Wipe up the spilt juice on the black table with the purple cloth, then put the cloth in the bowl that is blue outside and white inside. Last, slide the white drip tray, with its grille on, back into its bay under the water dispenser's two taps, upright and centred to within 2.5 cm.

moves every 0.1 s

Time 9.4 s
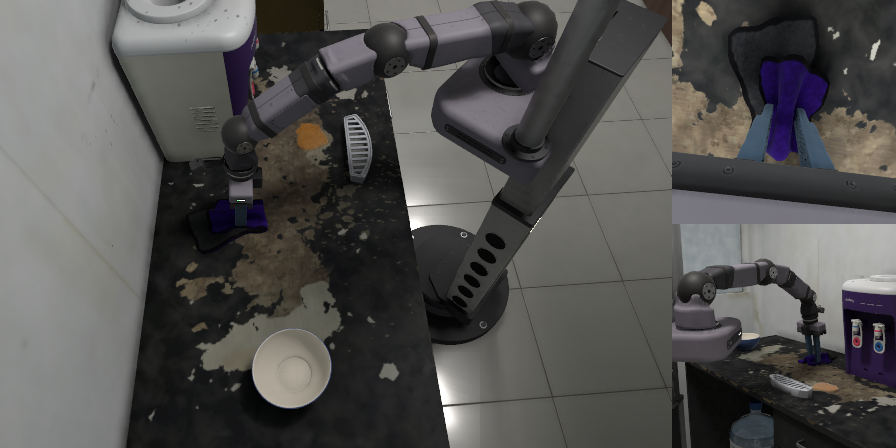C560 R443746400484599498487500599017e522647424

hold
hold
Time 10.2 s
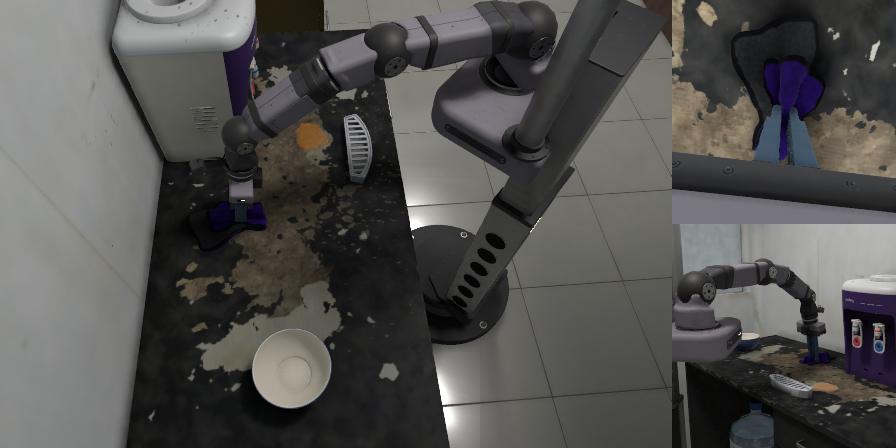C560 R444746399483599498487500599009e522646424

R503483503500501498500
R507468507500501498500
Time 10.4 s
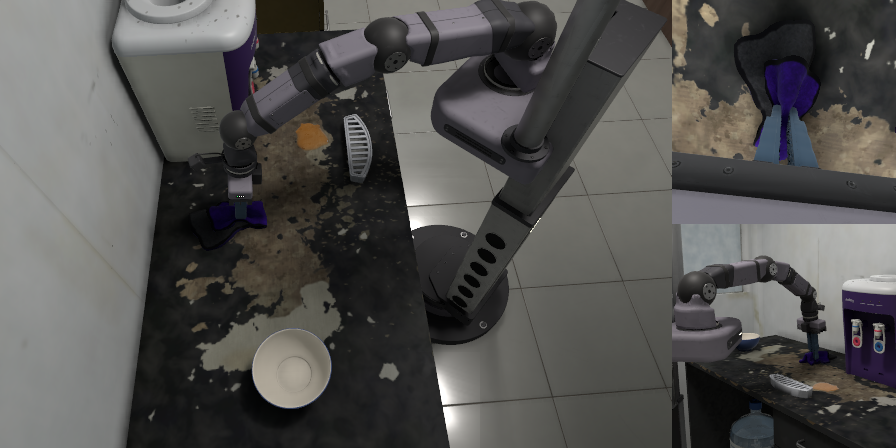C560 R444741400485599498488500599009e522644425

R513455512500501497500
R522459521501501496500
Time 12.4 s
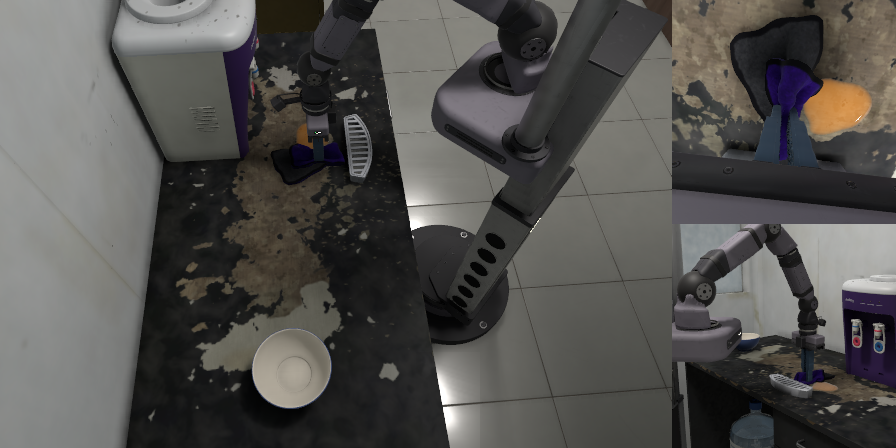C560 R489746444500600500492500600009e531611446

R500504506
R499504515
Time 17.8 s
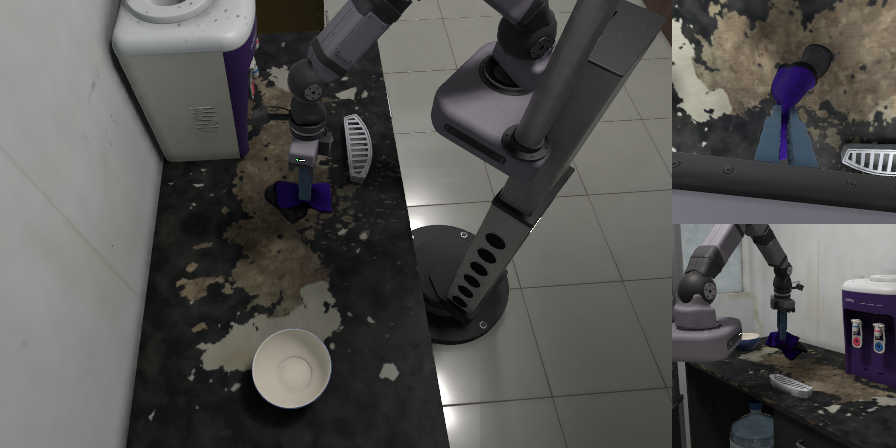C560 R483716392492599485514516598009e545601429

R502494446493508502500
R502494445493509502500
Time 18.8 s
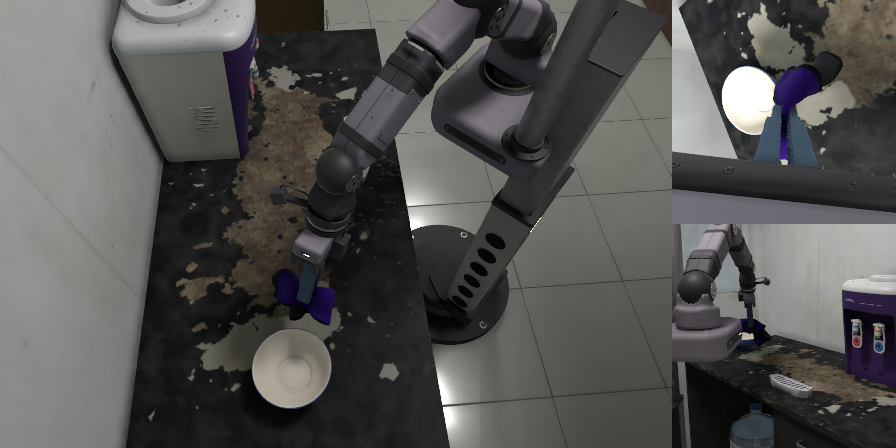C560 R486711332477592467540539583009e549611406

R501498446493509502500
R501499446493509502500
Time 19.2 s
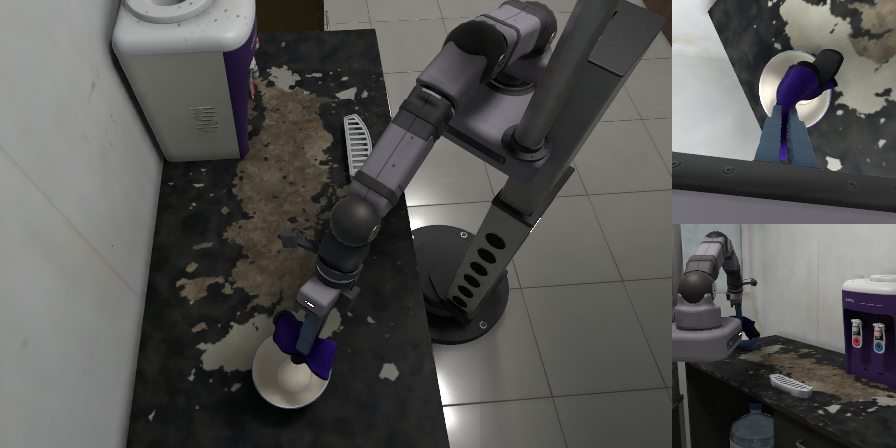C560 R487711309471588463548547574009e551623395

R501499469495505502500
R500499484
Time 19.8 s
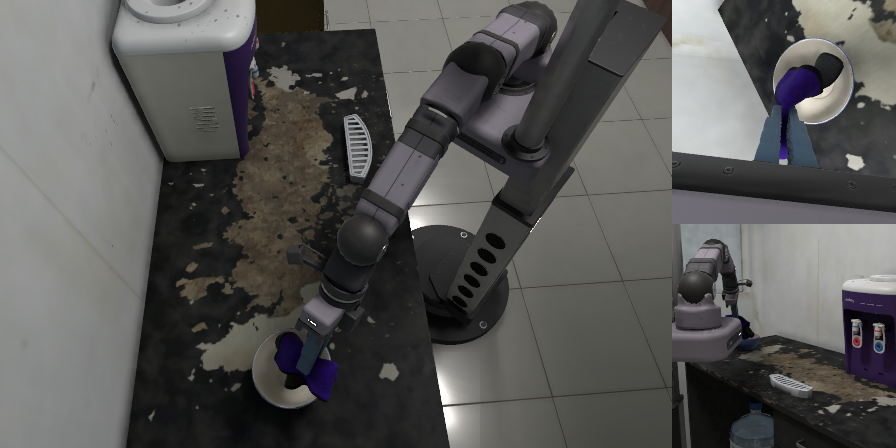C560 R487711303469586461550550571009e552630391

hold
R498499500
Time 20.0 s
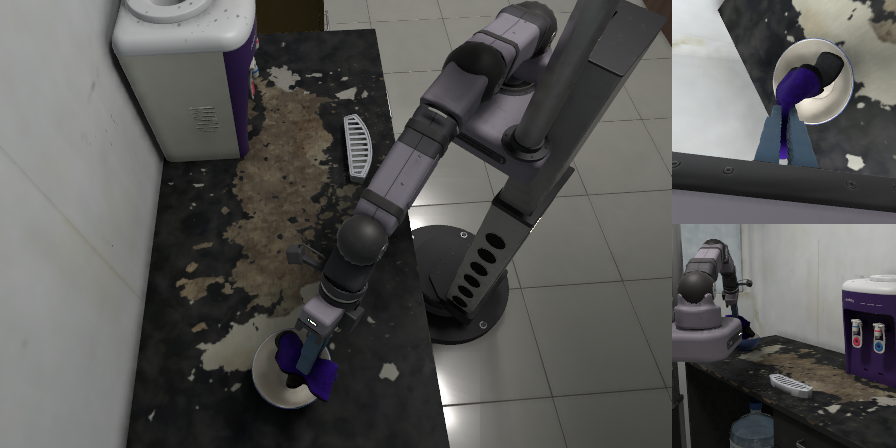C560 R487711303469586461550550571009e552630391

hold
R499500500499501500500
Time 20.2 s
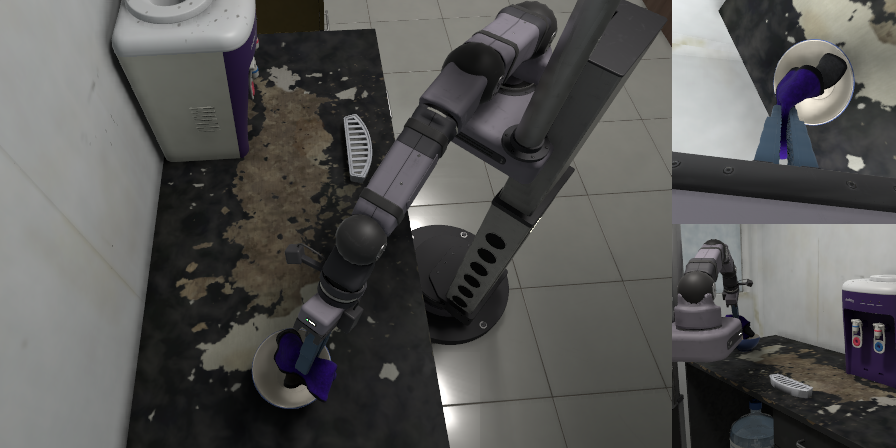C560 R486711303469586460550550571009e551630391

hold
hold
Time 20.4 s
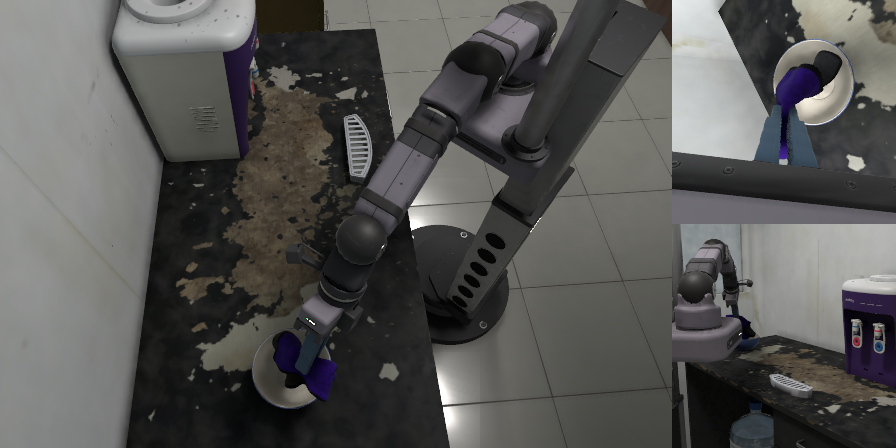C560 R486711303469586460550551570009e551630391

hold
hold
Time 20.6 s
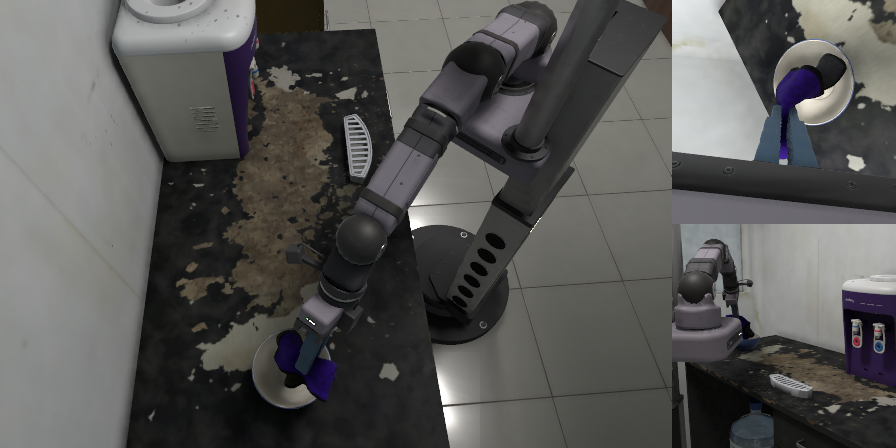C560 R486711303469586460550551570009e551630391

hold
hold
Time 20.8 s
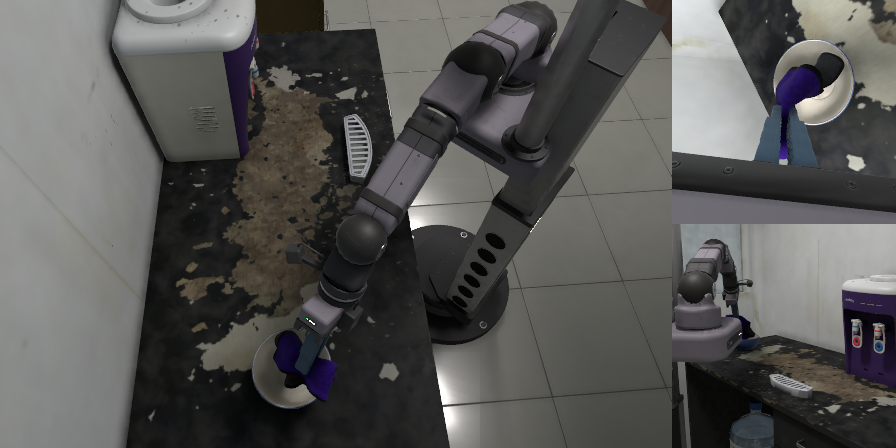C560 R486711303469586460550551570009e551630391

hold
hold
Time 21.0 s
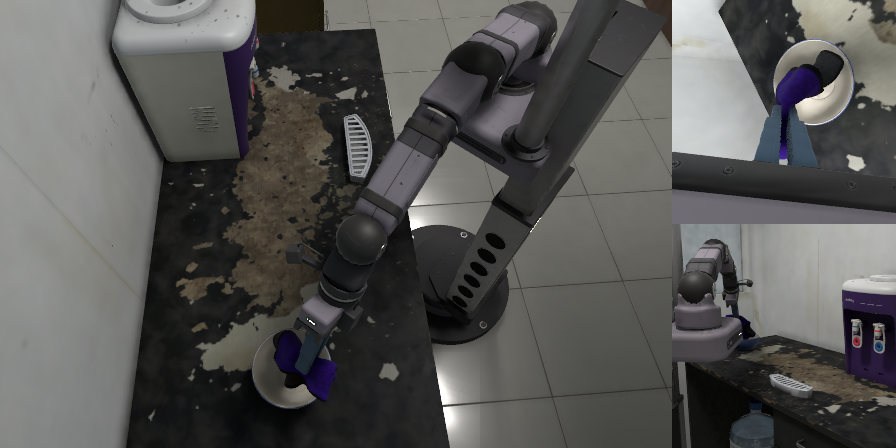C560 R486711303469586460550551570009e551630391

hold
hold
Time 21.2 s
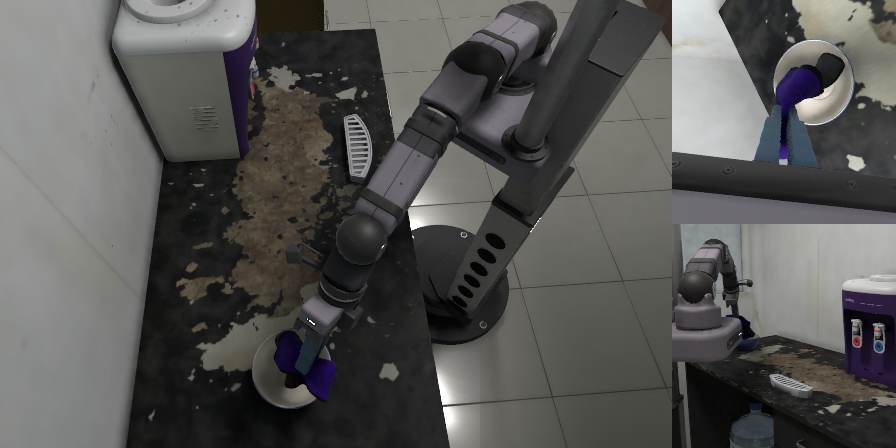C560 R486711303469586460550551570009e551630391

hold
hold
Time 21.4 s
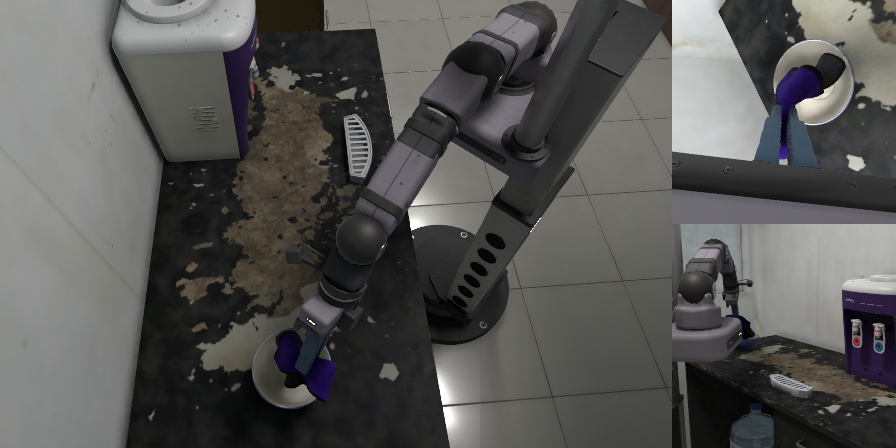C560 R486711303469586460550551570009e551630391

hold
hold
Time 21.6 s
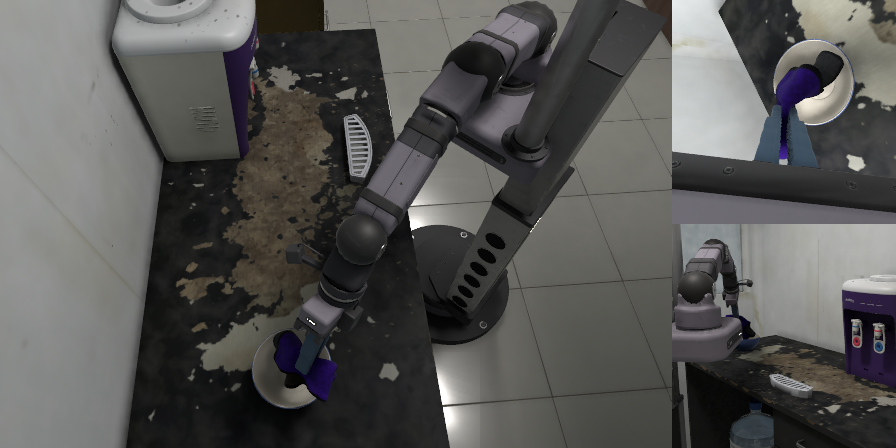C560 R486711303469586460550551570009e551630391

hold
hold
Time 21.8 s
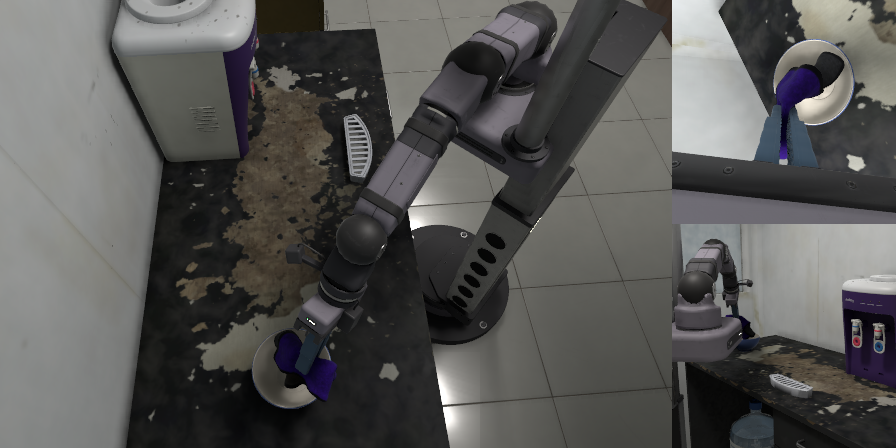C560 R486711303469586460550551570009e551630391

hold
hold
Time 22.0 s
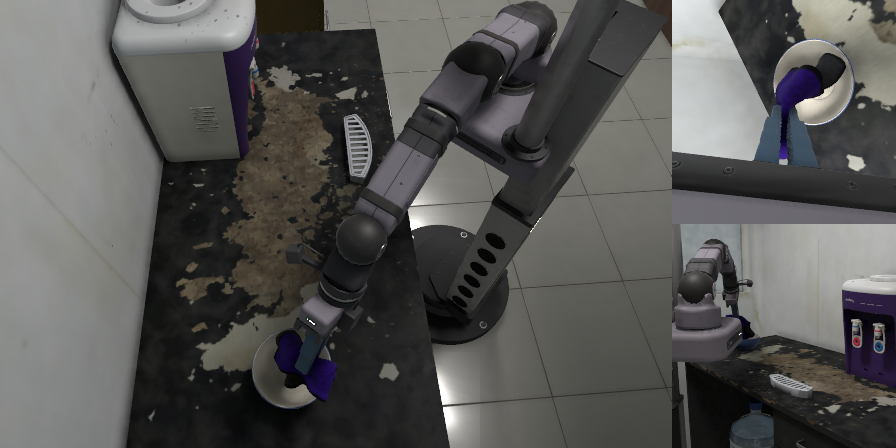C560 R486711303469586460550551570009e551630391

R500501499
R500510497
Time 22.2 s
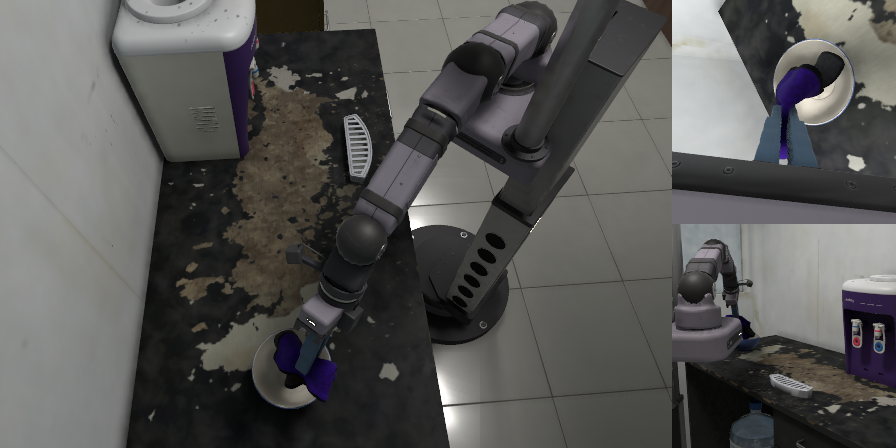C560 R486712303469586460550551570009e551630391

R499521495498501501500
R495530496
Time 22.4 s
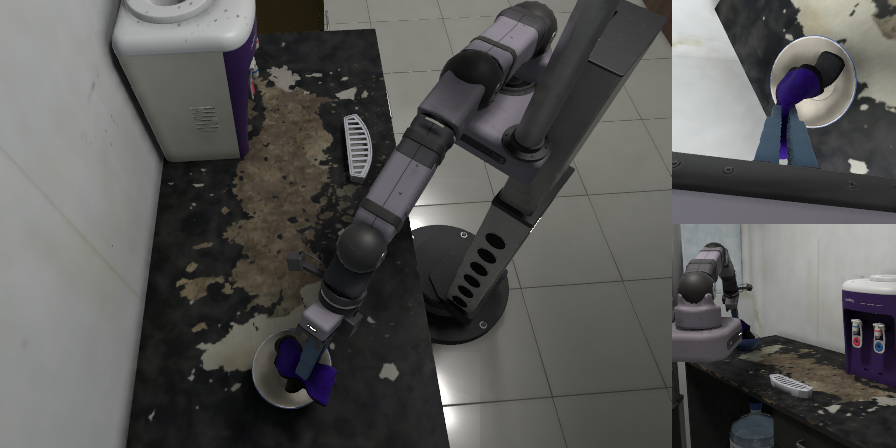C560 R486717302468586460550552570009e551633390

R490531500498501501500
R484528507
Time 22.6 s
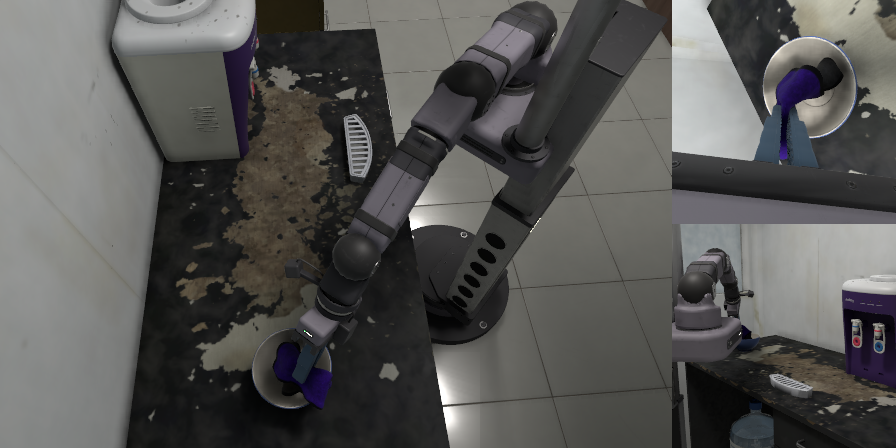C560 R484724302467585459550552569009e550637390

R483523511
R487523509
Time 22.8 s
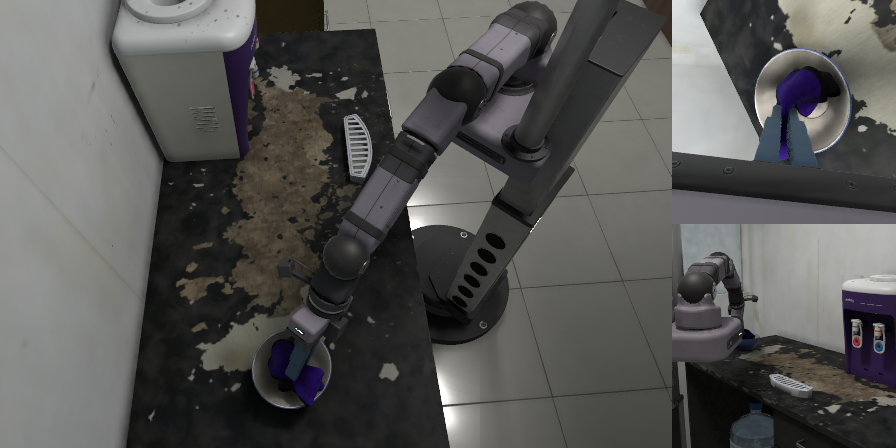C560 R480729305467585459550552569009e547641390

R494525505
R497525501
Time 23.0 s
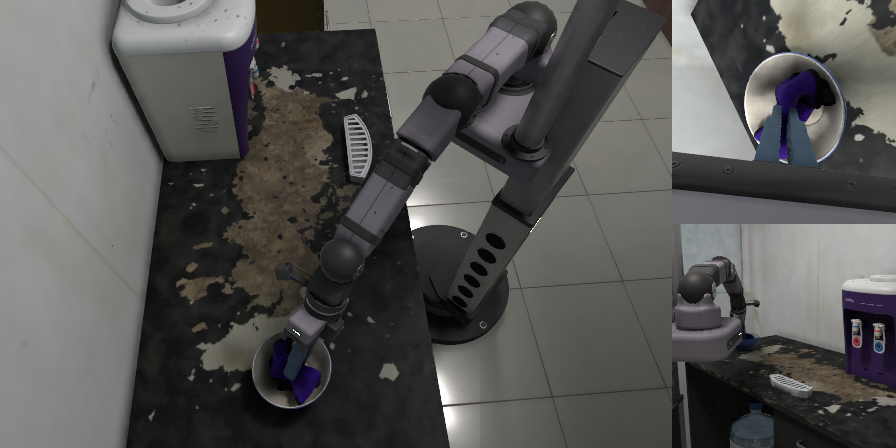C560 R479735306467585459550552569009e546644391

R499521500500500500537
R499512500
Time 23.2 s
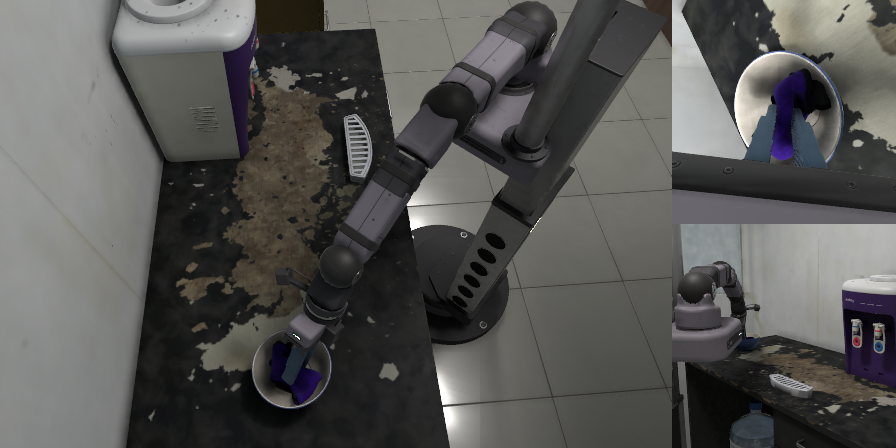C560 R479739306468585459550552569037e546649390

R500504500
hold
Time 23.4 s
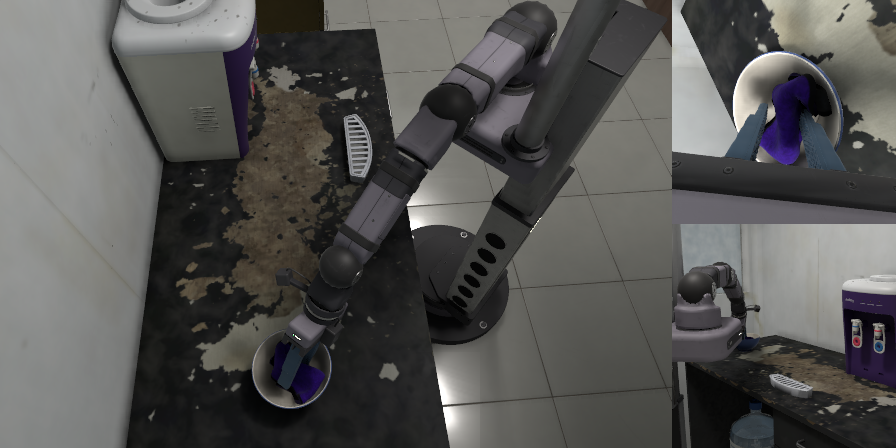C560 R479739306467585459550552569045e546649390

hold
hold
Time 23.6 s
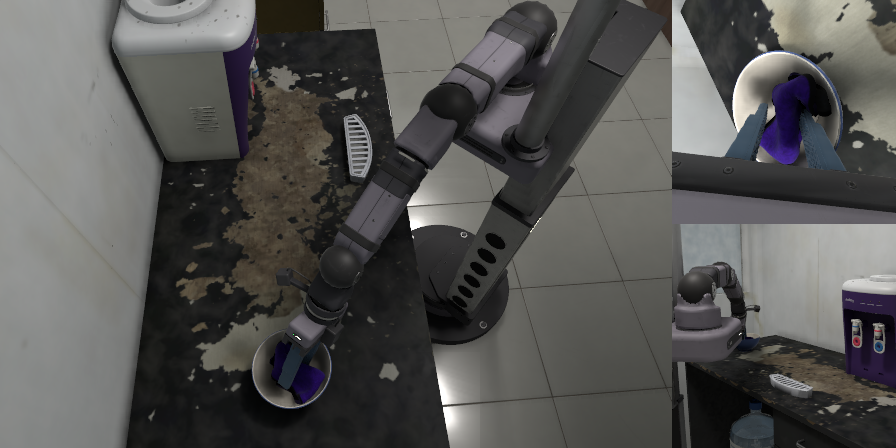C560 R479739306467585459550552569045e546649390

hold
hold
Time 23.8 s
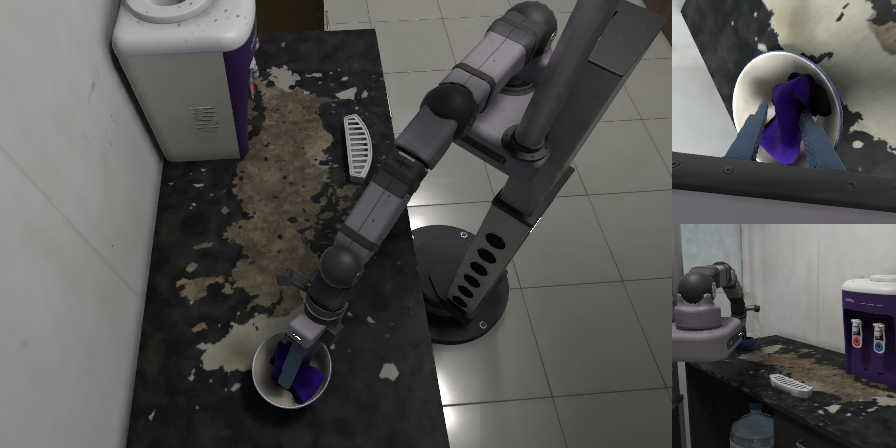C560 R479739306467585459550552569045e546649390

R501501500
hold
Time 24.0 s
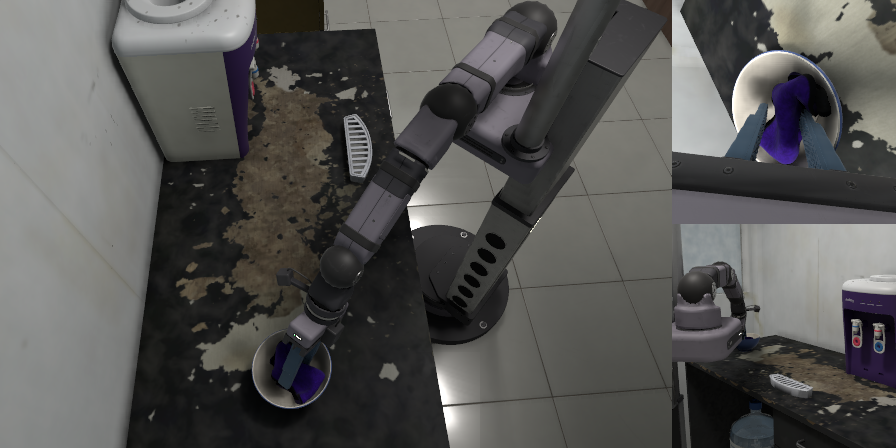C560 R479739306467585459550552569045e546649390

hold
hold
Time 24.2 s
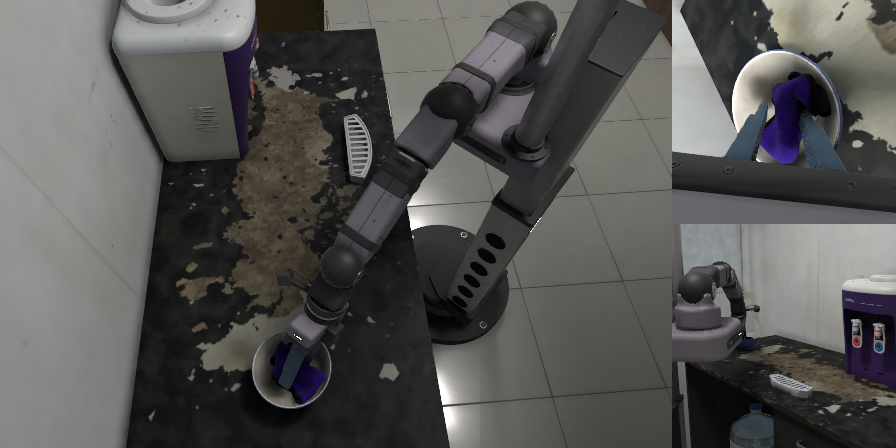C560 R479739306467585459550552569045e546649390

R504490505
R509477512
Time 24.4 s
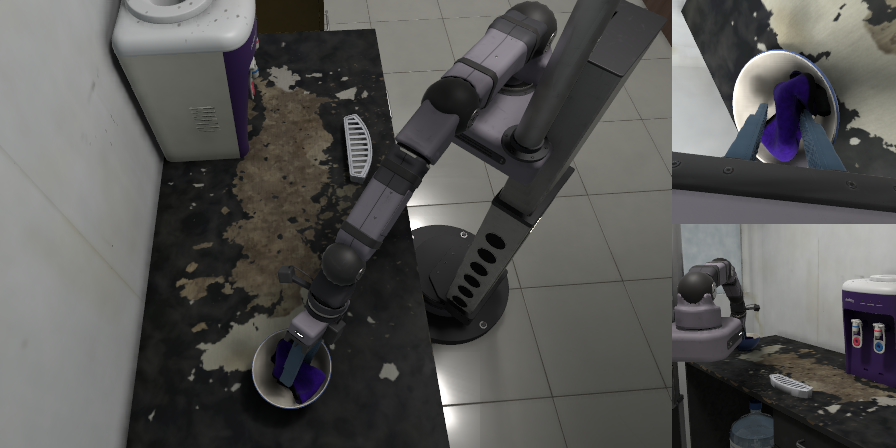C560 R480737307467585459550552569046e546646390

R514463518
R516457523
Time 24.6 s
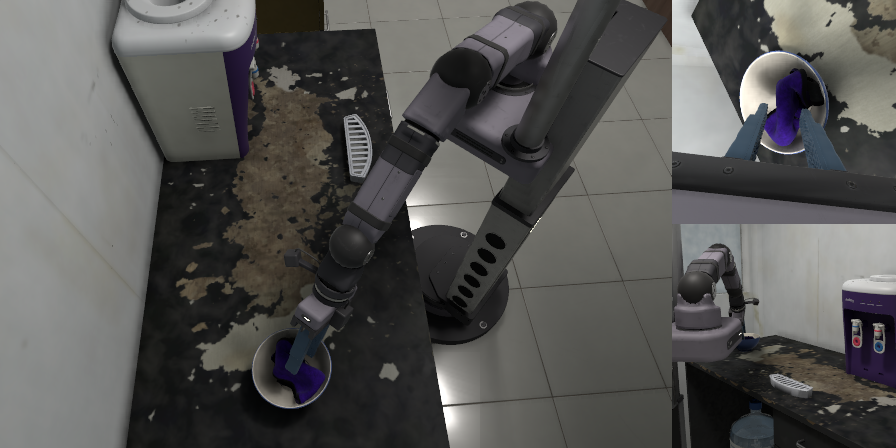C560 R484728311467585458550553569046e548633392

R515459530501503498500
R514465539502506496503
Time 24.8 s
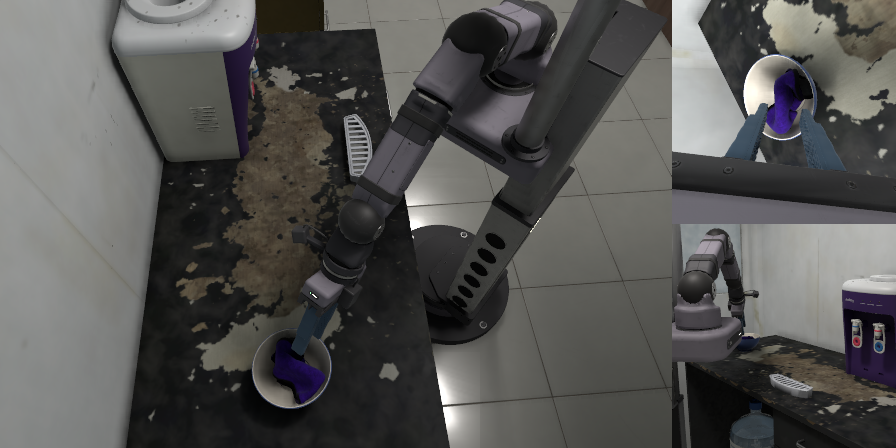C560 R487719318467586460552552568046e551621397

R513476547503508494500
R511487552504510494506
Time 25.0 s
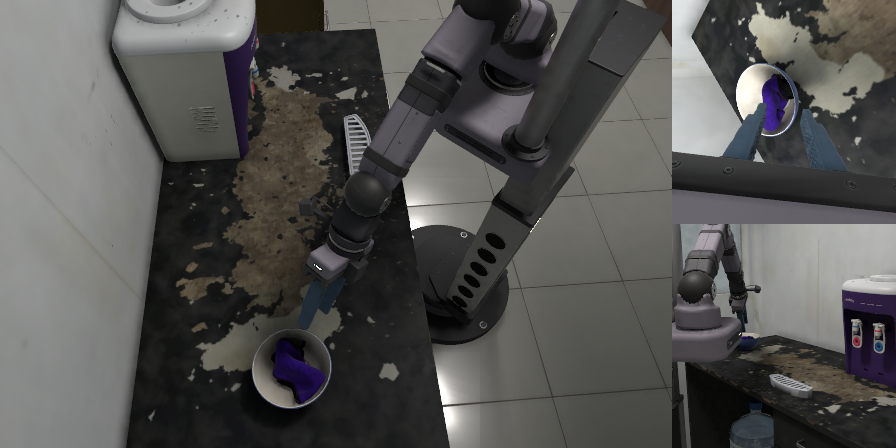C560 R490715329468588463559548565054e553611402

R510497555504510493500
R510504556504510493505
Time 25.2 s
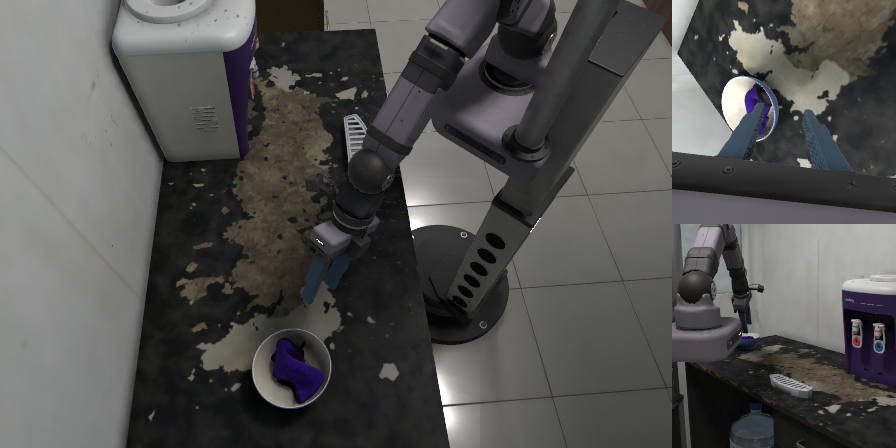C560 R492714341470590468566544561059e555605407

R510506556504510493500
R511506555504510494506
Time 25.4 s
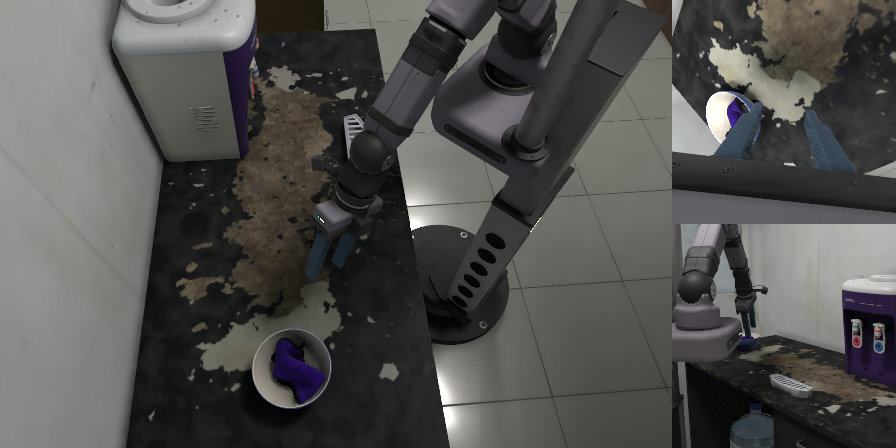C560 R494716353472592472572539557065e555601412

R511507556504510494500
R511507556504510494505
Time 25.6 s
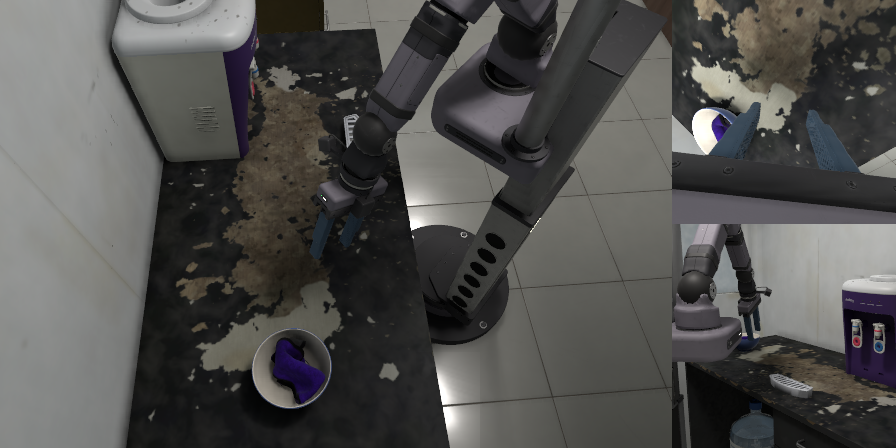C560 R497717366474594476578535552070e556597417

R510506555504510493500
R510506555504510493505
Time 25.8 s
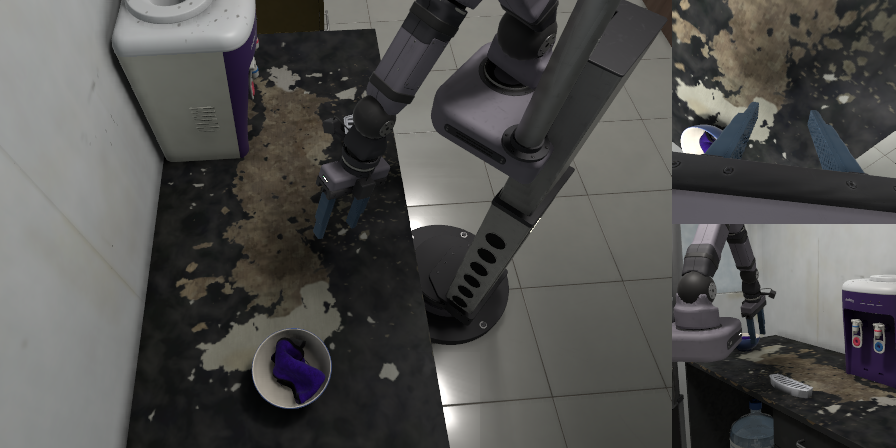C560 R499718378477595481583529547075e557595422

R511506556504510494500
R511506555504510494506
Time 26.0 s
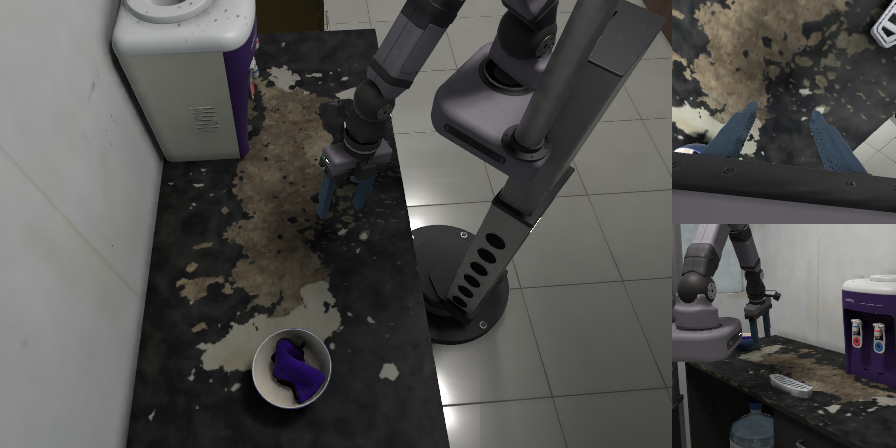C560 R502720390480597484588525541081e558593426

R511506554504510494500
R511506555504510494505
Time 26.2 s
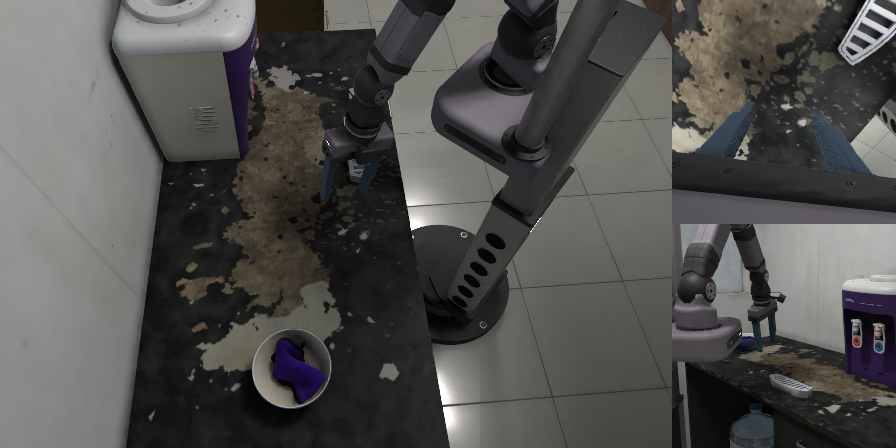C560 R504721402484598488592520535086e558591430

R511506556503509494500
R511506555503509494505
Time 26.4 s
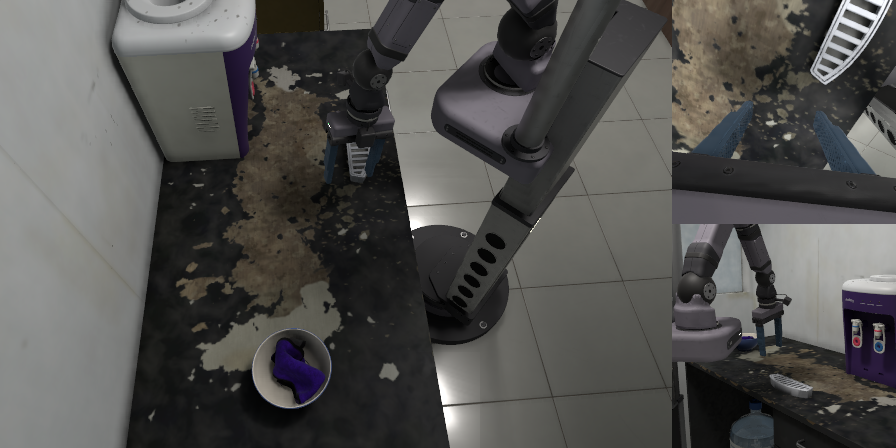C560 R507722414487599491595515529091e558590435

R511506555504510494500
R511505554504510494506
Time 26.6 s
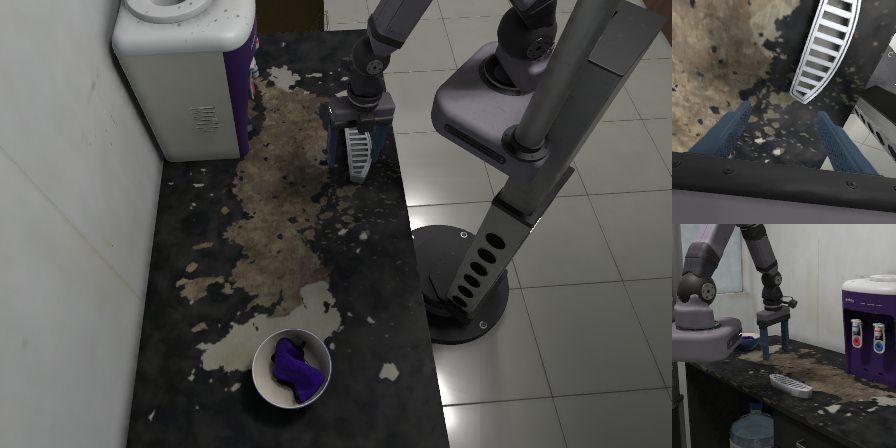C560 R510724426491599494597510522097e557589439

R511505555504510494500
R510505553504509494500
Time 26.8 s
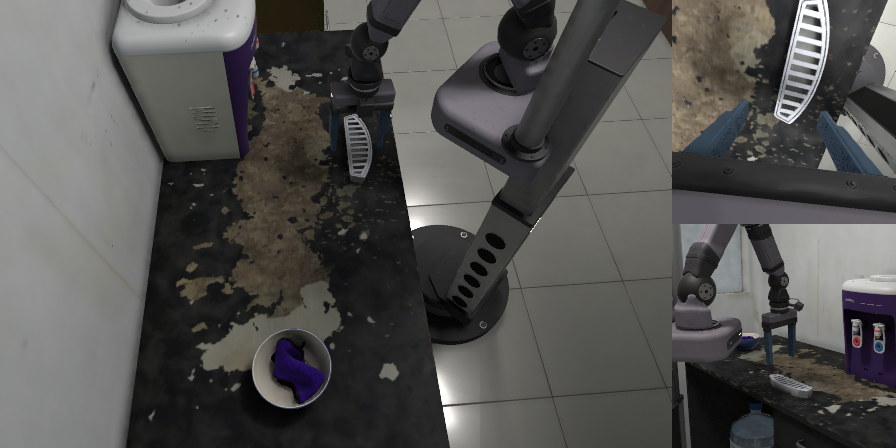C560 R512725438495600496599505515097e557589444

R509505543504507495500
R506504532503505496500
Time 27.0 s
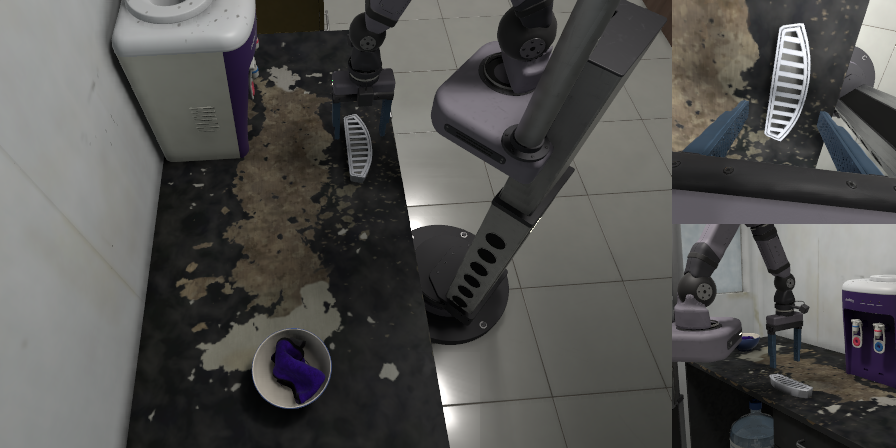C560 R514726447499600498600501510097e556590448

R504502517502503498500
R501500506502501500503
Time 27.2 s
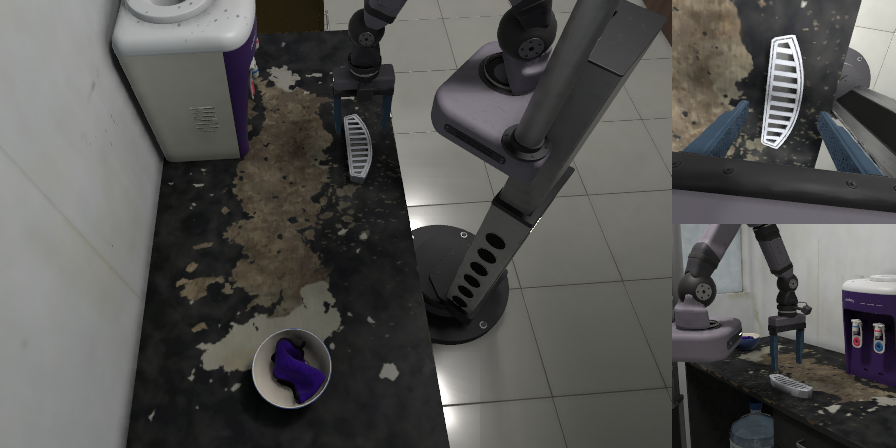C560 R515726450500600499600500508098e555590449

hold
hold
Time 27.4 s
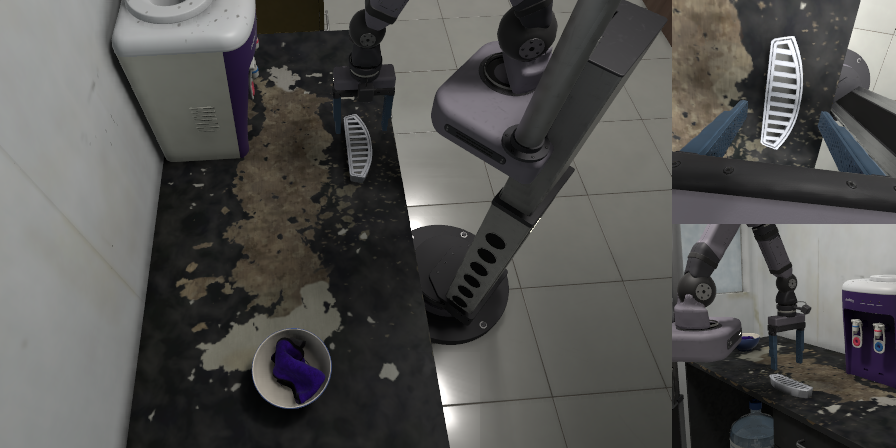C560 R515726449500600500600500508100e556590449

hold
hold
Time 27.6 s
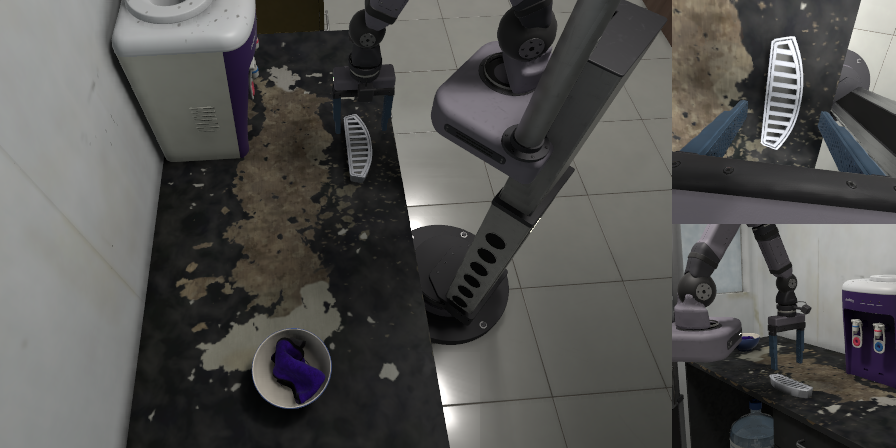C560 R515726450500600500600500508100e556590449

hold
R499514500
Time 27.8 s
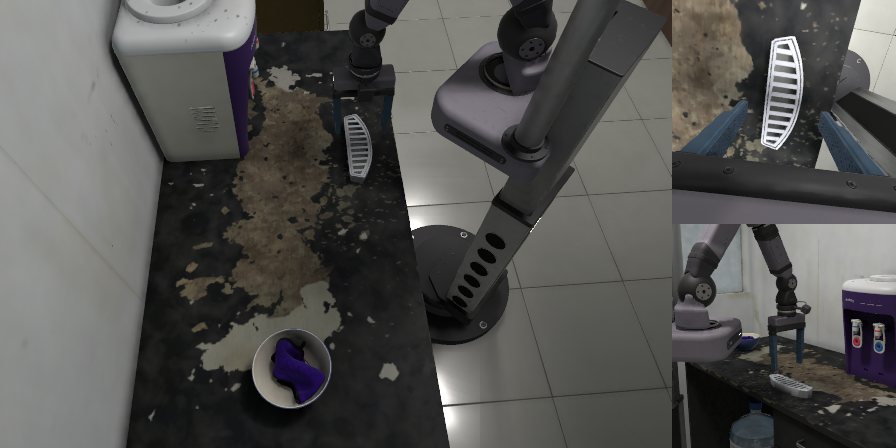C560 R514726449499600500600501508100e556590449

R499528500
R500534500
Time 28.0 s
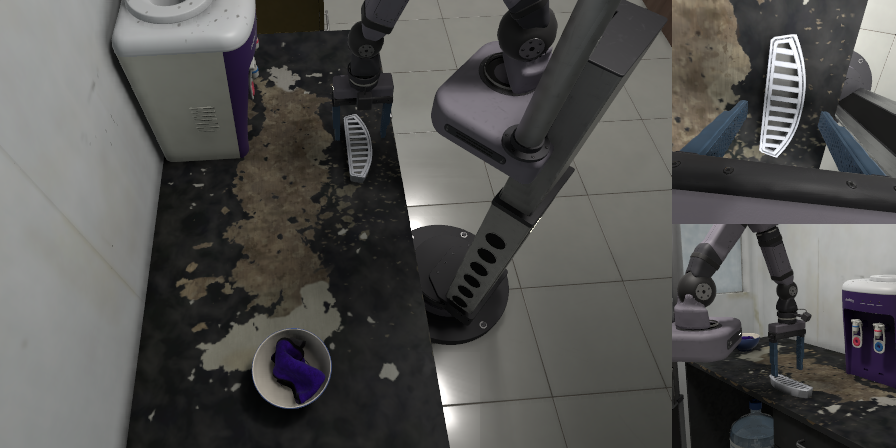C560 R514734450500600500600500508100e550593449

R500534499
R500530499
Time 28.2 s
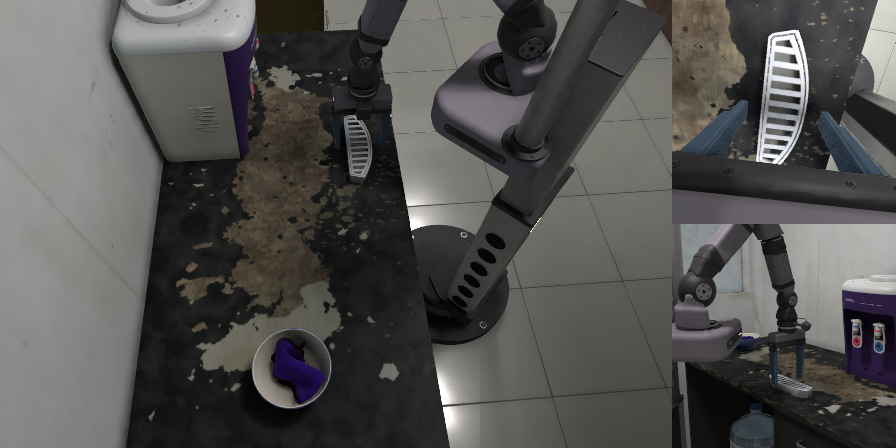C560 R515741449500600500600500508100e544598449

R499524500
R500513500
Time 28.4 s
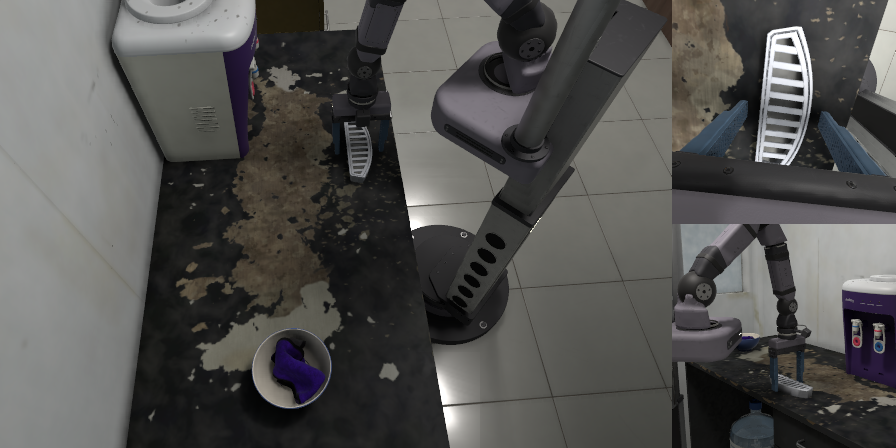C560 R514746449500600500600500508100e540602449

hold
hold
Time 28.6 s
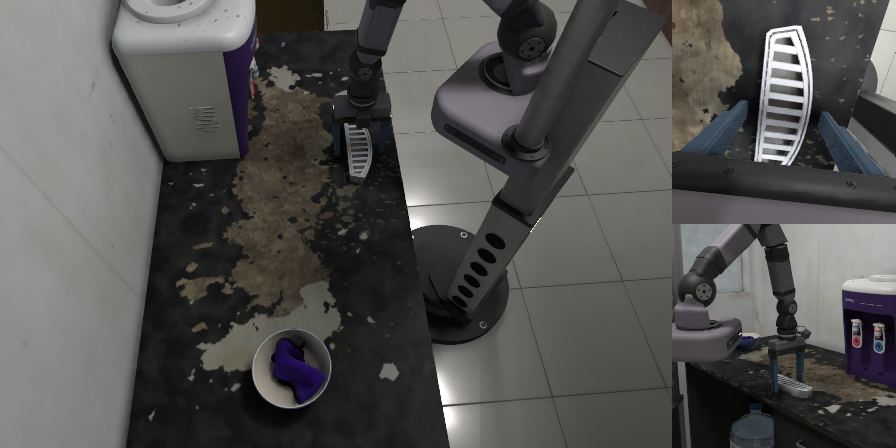C560 R514746449500600500600500508100e539602449

R500500500500500500495
hold
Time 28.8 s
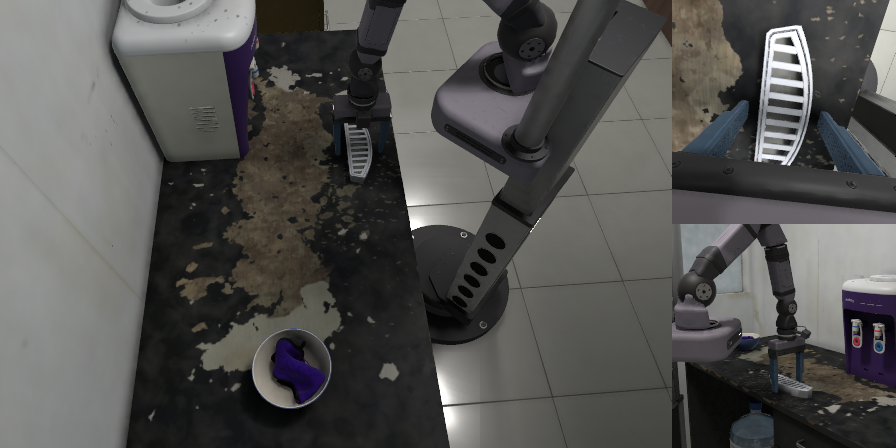C560 R514746449500600500600500508095e539602449

hold
R500500500500500500495
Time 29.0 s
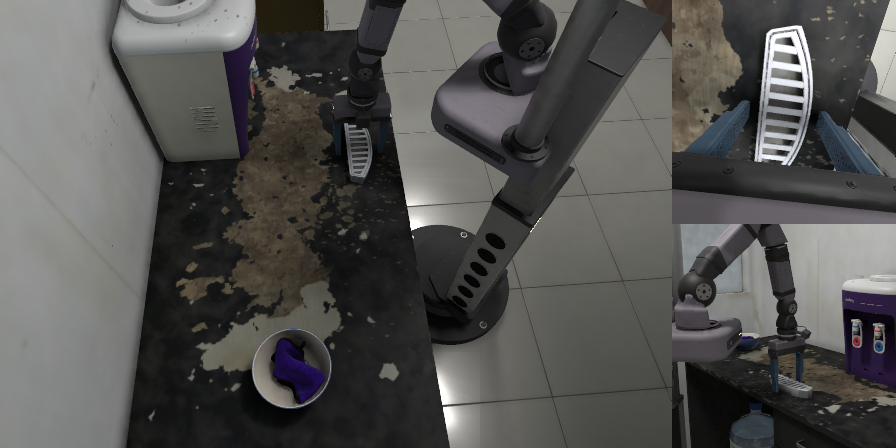C560 R514746449500600500600500508090e539602449

hold
R500500500500500500495
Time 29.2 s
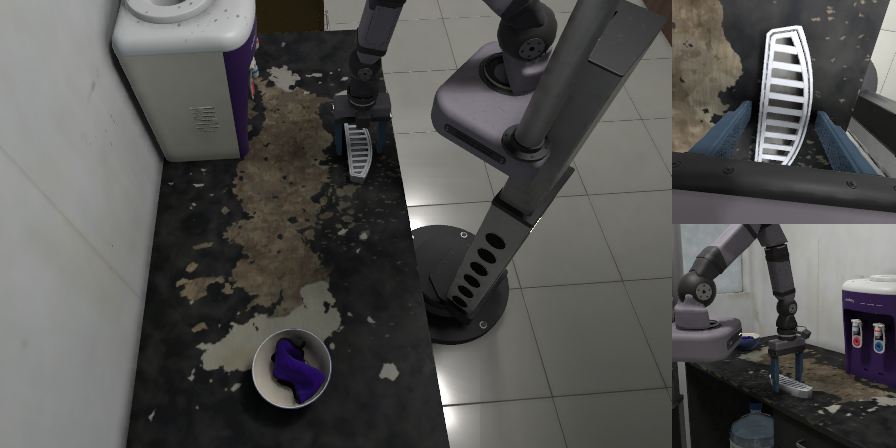C560 R514746449500600500600500508085e539602449

hold
R500500500500500500495
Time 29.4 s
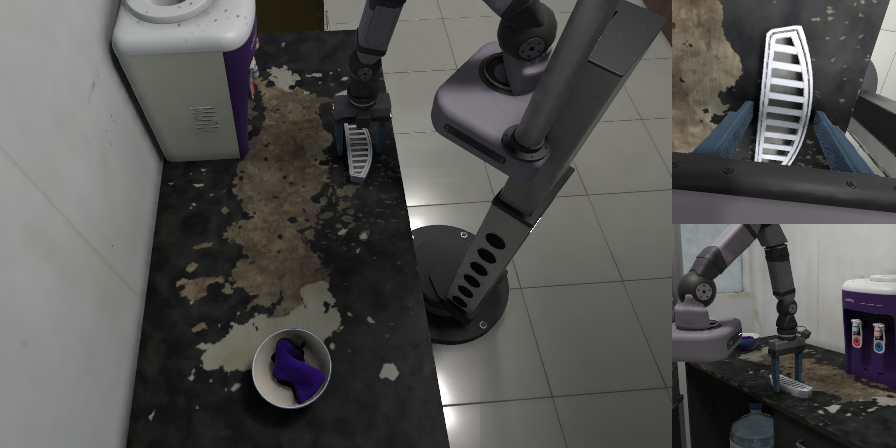C560 R514746449500600500600500508080e539602449

hold
R500500500500500500495
